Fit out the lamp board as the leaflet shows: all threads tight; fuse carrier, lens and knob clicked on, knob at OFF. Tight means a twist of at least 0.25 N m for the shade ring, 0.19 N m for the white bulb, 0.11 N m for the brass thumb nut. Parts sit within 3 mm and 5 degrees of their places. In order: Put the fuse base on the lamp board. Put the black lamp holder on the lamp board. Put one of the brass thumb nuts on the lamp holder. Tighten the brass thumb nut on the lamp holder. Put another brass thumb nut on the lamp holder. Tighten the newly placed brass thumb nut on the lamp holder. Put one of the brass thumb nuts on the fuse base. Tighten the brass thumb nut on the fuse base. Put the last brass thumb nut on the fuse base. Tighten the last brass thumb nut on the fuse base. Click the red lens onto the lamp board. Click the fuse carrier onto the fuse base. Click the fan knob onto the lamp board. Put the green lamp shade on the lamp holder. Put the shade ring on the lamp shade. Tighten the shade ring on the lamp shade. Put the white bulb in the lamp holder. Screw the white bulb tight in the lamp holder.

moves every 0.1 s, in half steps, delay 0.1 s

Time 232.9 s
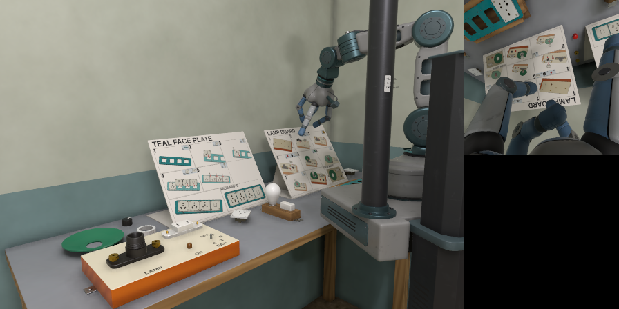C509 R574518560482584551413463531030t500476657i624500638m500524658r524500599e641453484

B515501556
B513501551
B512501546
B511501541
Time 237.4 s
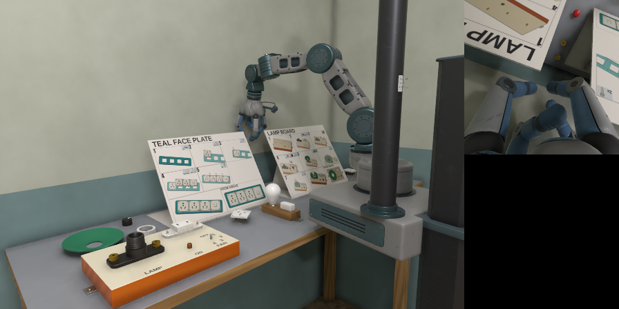C509 R518534591490596524404496473030t500476657i525500658m500524658r524500599e578465528

hold
hold
hold
R500516498496500496500
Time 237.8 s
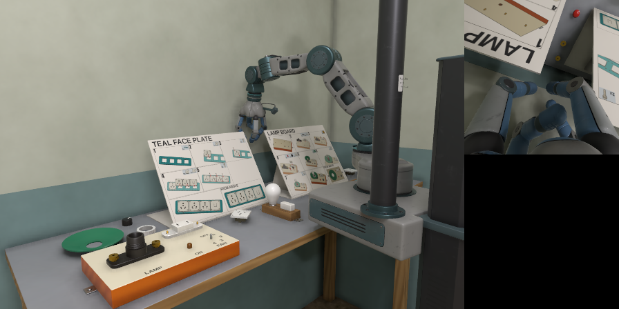C509 R518536591490597524403496474030t500476657i524500658m500524658r524500599e578467529

R500532498491502495500
R498540498491504495500
R502538498491508495500
R502538496489508495500
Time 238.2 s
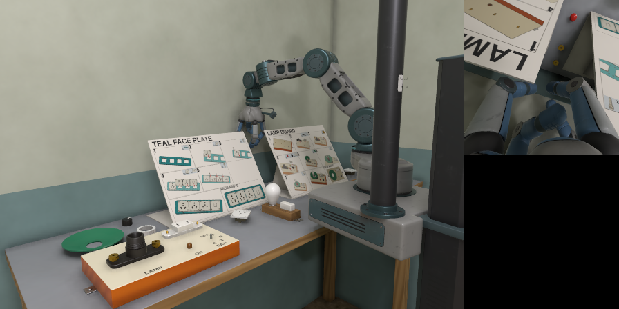C509 R518542590494598519403498476030t500476657i524500658m500524658r524500599e576469531

R502538496489510495500
R502538496489512493500
R503538494487512493500
R503540494487512495500
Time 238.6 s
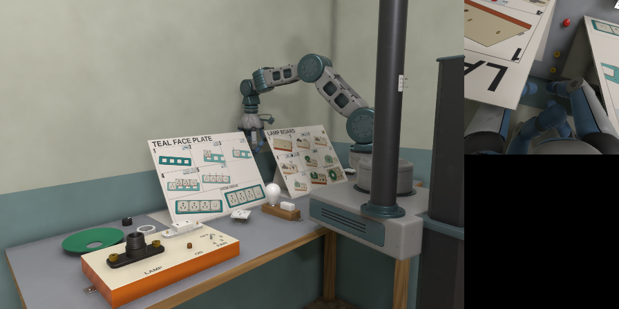C509 R518550589500599511401501484030t500476657i524500658m500524658r524500599e572472534

R503540494489512495500
R505538493489514495500
R505540491489514495500
R507540491492514497500
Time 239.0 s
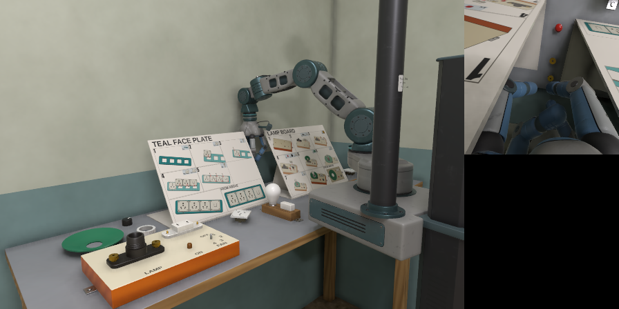C509 R519559587504600502400504494030t500476657i524500658m500524658r524500599e569477538

R507538489492512499500
R507538487492512499500
R507540487492510499500
R505540485492510501500
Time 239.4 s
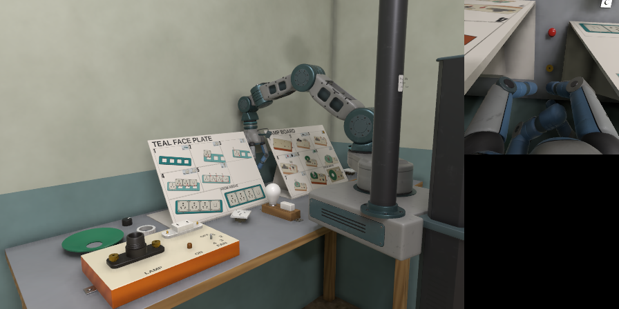C509 R521567585506600496400506503030t500476657i524500658m500524658r524500599e568480541

R504538483492508501500e505518512
R506538483492506501500
R504536483492506501500
R501522490
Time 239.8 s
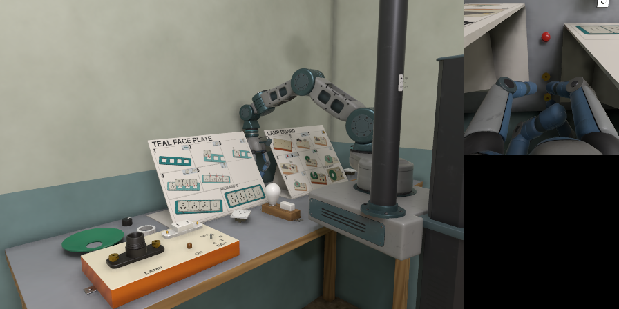C509 R522575581505599491400506507030t500476657i524500658m500524658r524500599e568483543

hold
hold
hold
R500500500
R500508498498500500500
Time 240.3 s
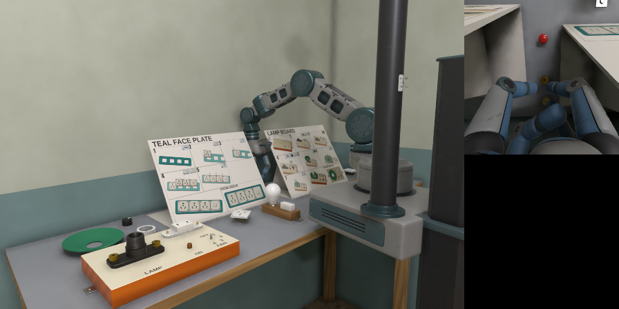C509 R522578580505599488401506509030t500476657i524500658m500524658r524500599e568484544

R502522496496500502500
R503532494496500502500
R505534489494500503500
R503530488494498503500
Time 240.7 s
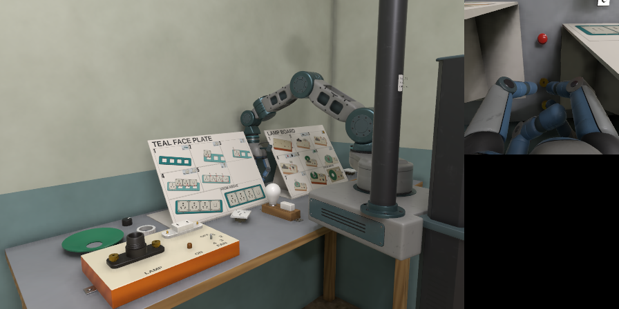C509 R522582579504599486401505509030t500476657i524500658m500524658r524500599e568485545

R503528488496496502500
R505524489496496502500
R503518492
R502514496498498502500
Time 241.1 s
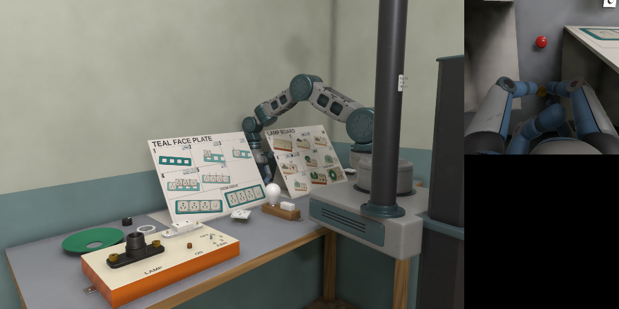C509 R523588576503599483400504507030t500476657i524500658m500524658r524500599e568488546

R501512494
R502508496500498502500
hold
hold
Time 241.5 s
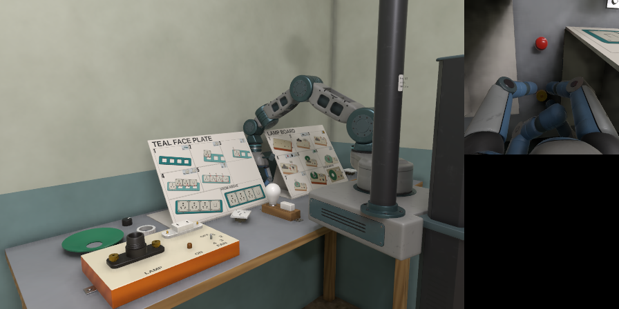C509 R523590576501598483400502505029t500476657i524500658m500524657r524500599e568488547

R502504500496506500500
R504504500494510503500
R504504500494508503500
hold
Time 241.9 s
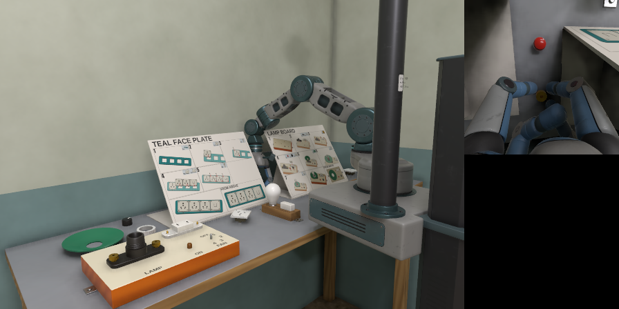C509 R523590576499598481400501509029t500476657i524500658m500524657r524500599e569488547

hold
Rt500508500m500498500
Rm500495500
Rt500507501
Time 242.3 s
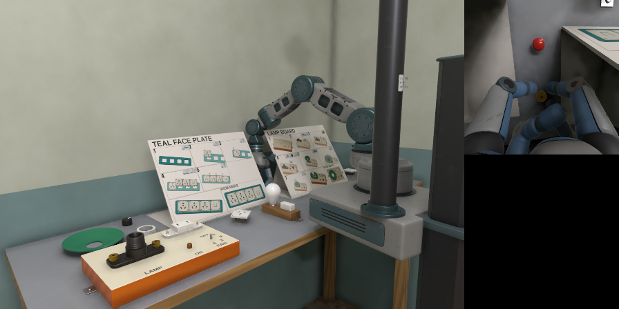C509 R523590575498598480400500510029t500476657i524500658m500524657r524500599e569489548

Rt500507500
Rt500508500
Rm500497500
Rt500504499m500496500
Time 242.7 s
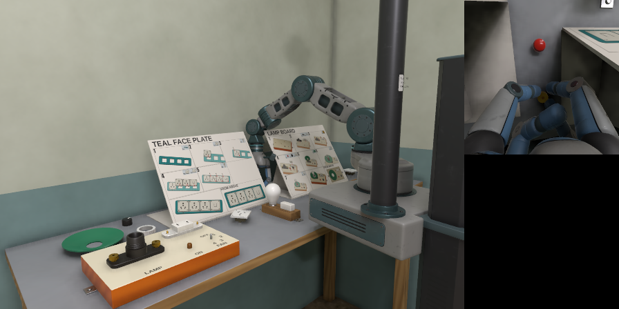C509 R524590575499598479401501510016t500486658i524500658m500521658r524500599e569489548

Rt500501497
Rt500493499
Rt500493499
Rt500493499
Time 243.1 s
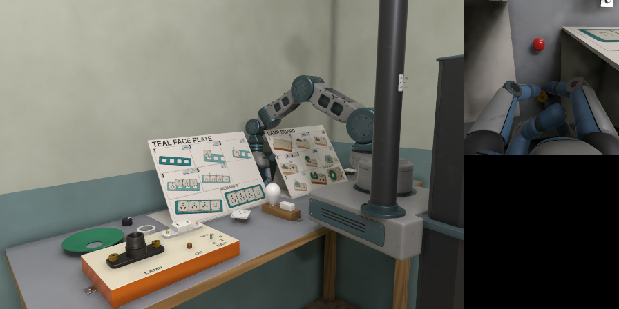C509 R523590576498598480400500510018t500482658i524500658m500519658r524500599e569489548

Rt500499499
Rt500503500
Rt500505500
R502502500
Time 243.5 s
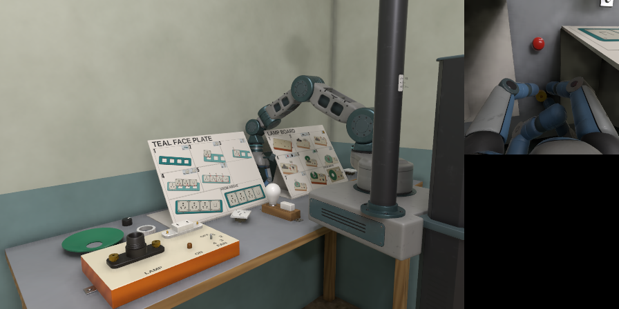C509 R523590576498598480400500510019t500481657i524500658m500518658r524500599e569489548

Rt500504500
Rt500505500
Rt500507500
Rt500507499
Rt500506497
R498504500502500498500t500504496
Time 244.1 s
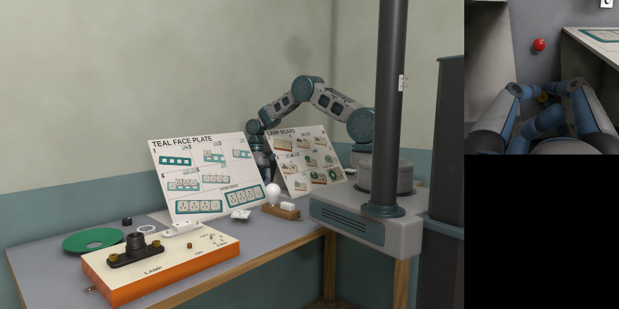C509 R523590576499598479401501510016t500486659i524500658m500520659r524500599e569488548

R498500502t500498498
R498494504502502498500t500496498
R497488506504502498500t500496498
R496486504t500498499
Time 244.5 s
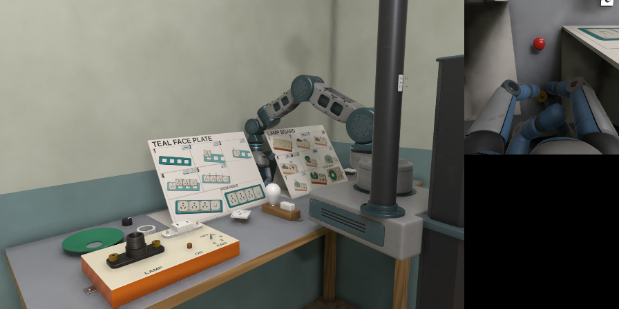C509 R523589576500598481401502511018t500483657i524500658m500519659r524500599e569488548

Rt500501501m500497500
R500498502500500498500t500503502
Rt500504502m500497500
Rt500506501
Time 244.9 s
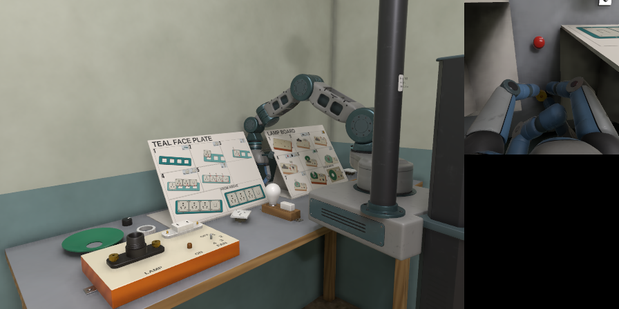C509 R523588577501598482401503511017t500482658i524500658m500518659r524500599e569487547

Rt500508500m500492498
Rt500511498m500490497
Rt500511495m500488495
Rt500509494
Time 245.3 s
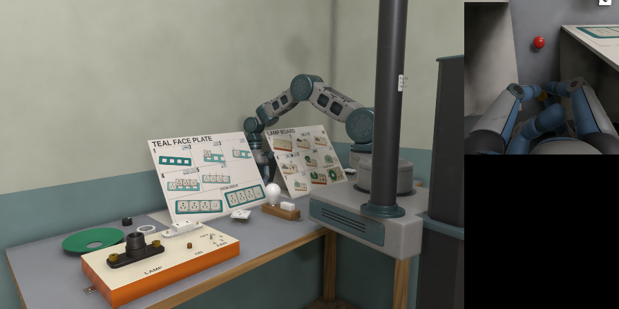C509 R523588577501598482401503511011t500488660i524500658m500518660r524500599e568488547

Rt500499498m500494497
Rt500494499m500496497
Rt500493499m500497498
Rt500493499m500500498
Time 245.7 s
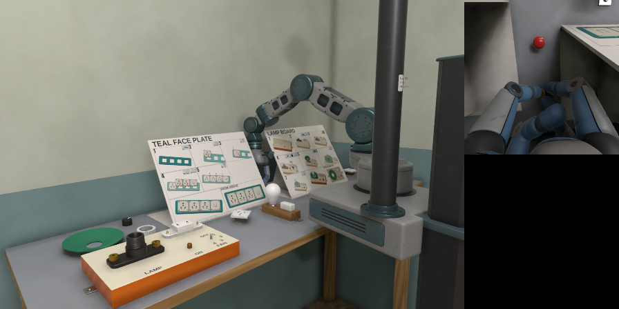C509 R523588577501598482401503511007t500486657i524500658m500511657r524500599e568488547

Rt500498500m500502500
Rt500503501m500503501
Rt500505501
hold
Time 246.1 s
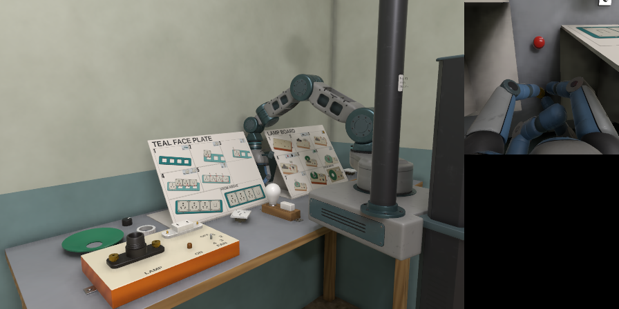C509 R523588577501598482401503511010t500483657i524500658m500513656r524500599e568488547

Rm500501501
Rt500492500m500505500
hold
Rt500491500m500505500
Rt500496500m500506500
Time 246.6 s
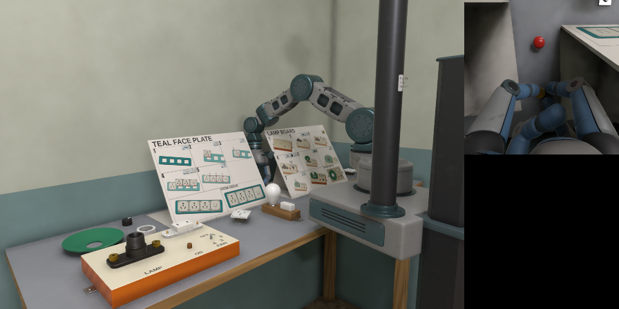C509 R523588577501598482401503511015t500482657i524500658m500516657r524500599e568488547

Rm500506501
hold
hold
Rm500502500
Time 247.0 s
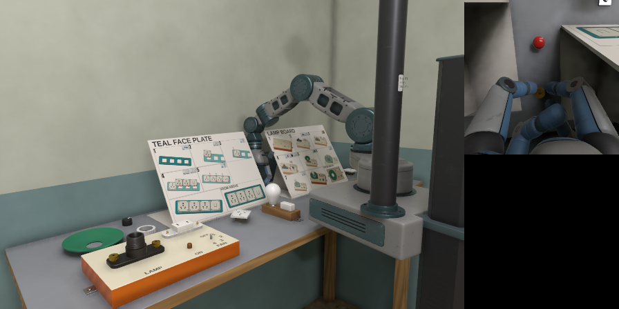C509 R523588577501598482401503511029t500476657i524500658m500523658r524500599e568488547

Rm500501500
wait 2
R500488500502498500500
R498478502504496498500
R491472511508494499500
R484472520512494501500
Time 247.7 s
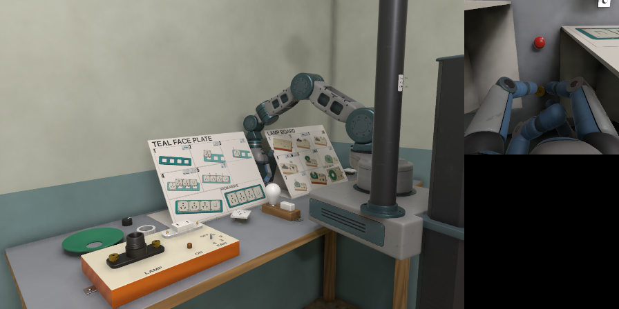C509 R523585577502599483400503509029t500476657i524500658m500524658r524500599e569486546

R482478520515492505500
R482484516515492507500
R483490514515492509500
R485494512513492507500
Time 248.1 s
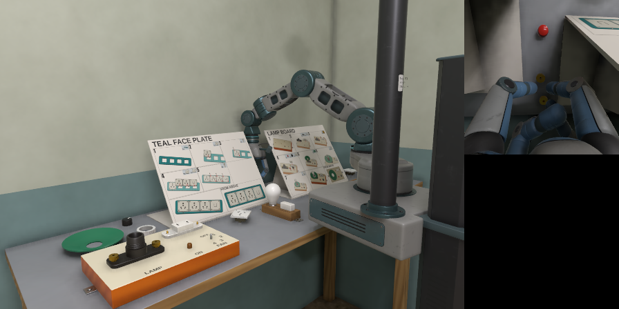C509 R519581581499600492400500504029t500476657i524500658m500524658r524500599e568484543

R493498507
R496500504502500502500
hold
hold
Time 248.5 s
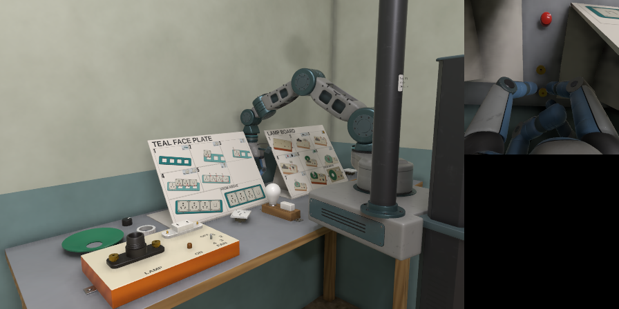C509 R517580583496600498400496501029t500476657i524500658m500524658r524500599e568483542

hold
hold
R494516503502494502500
R486530505505490506500
R486532505504490504500
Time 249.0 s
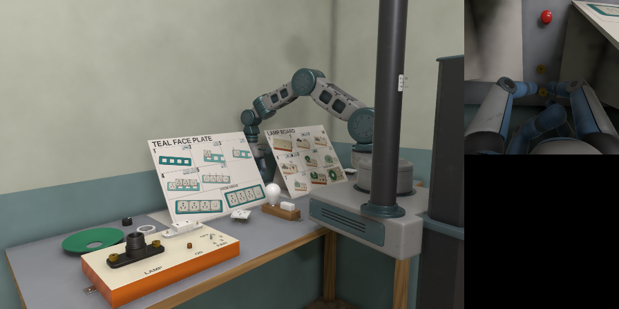C509 R516581583496600499400496499029t500476657i524500658m500524658r524500599e568484542

R492526505504490502500
R494522503502492502500e498516502
R494518503502492502500e498516502
R494516503502494500500
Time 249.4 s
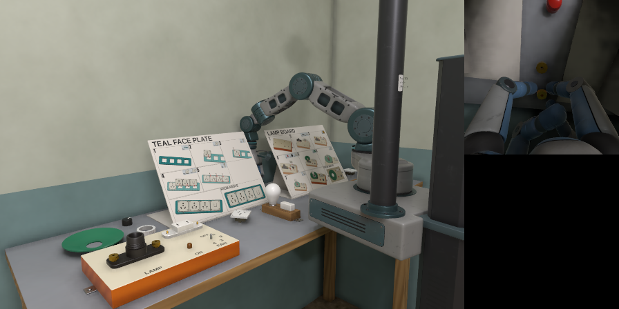C509 R514587584494600501400494492029t500476657i524500658m500524658r524500599e567487543

R496512502502496500500
R502508502500500498500
R510502501498506496500
R512500501497510494500
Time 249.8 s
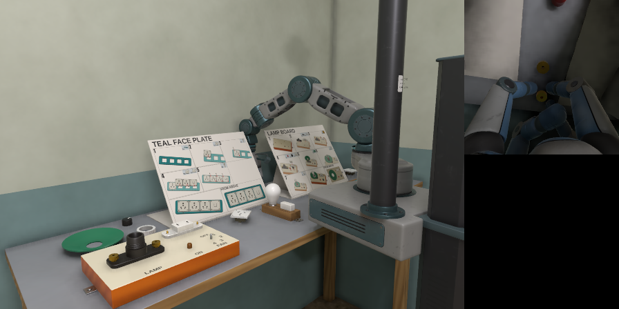C509 R514590585494600501401494489029t500476657i524500658m500524658r524500599e565489544

R512502501499510494500
R512502501499510494500
R512500501499510494500
R506502501
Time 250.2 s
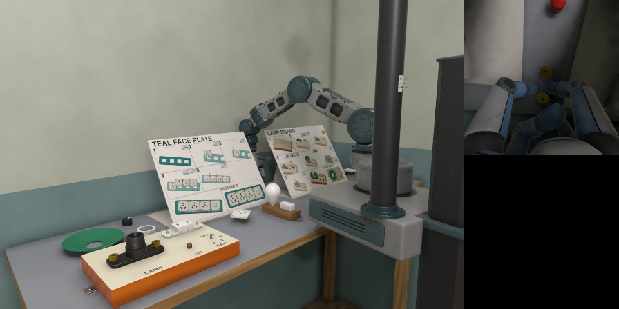C509 R516590585498600500400498497029t500476657i524500658m500524658r524500599e565489544

R502502500
hold
R500502500
Ri501500500m500501500
hold
Rt500499500
R498502502
R494502503t500498501i501500501
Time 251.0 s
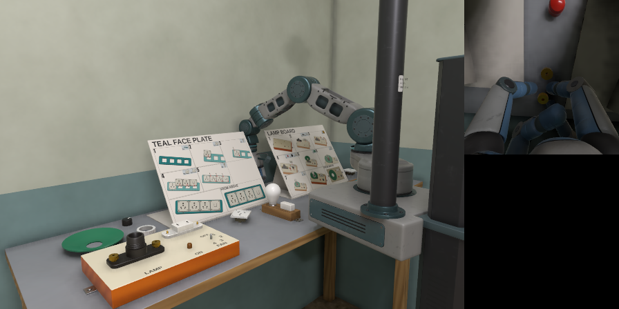C509 R517590585500600500400500499029t500476657i524500657m500524657r524500599e565489544

hold
Rt500501500i500500501
Ri499500500
Rt500503499
R498504502500500500500t500510500m500493501
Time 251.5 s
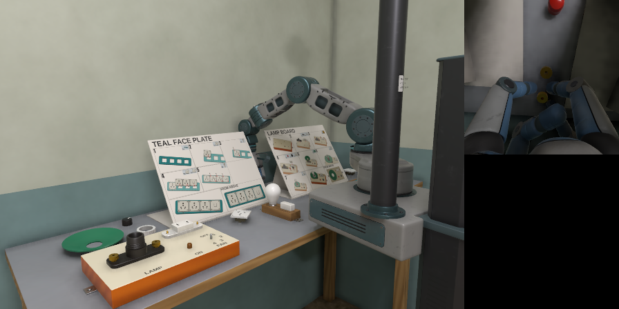C509 R517590585500600500400500499030t500476658i524500658m500525657r524500599e564490544

Rt500508500
Rm500493500
R504504500m500493500
Ri501500500m500493500
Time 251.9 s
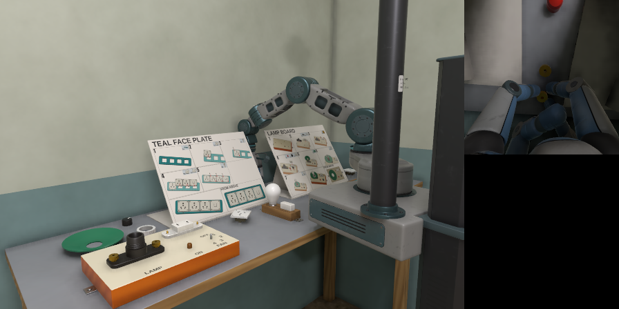C509 R516590586500600500400500499018t500483658i524500658m500520659r524500599e564490544

Rt500502499m500492499
Rt500503499m500490497
Rt500505498m500488494
Rt500506498m500490495
